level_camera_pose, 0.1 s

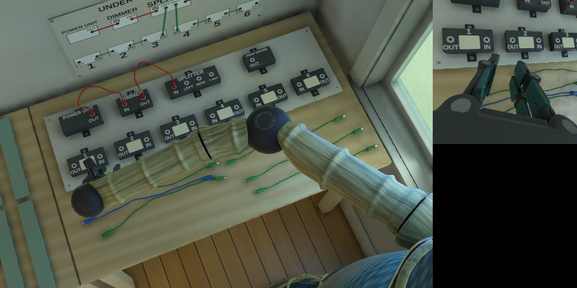R -306 1456 454, 4 83 55, 100 -7 3, 30. Camera 1571, 0 94 35, 100 0 0
R423864363504583555600493503030

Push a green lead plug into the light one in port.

R424866353518589542596493473036
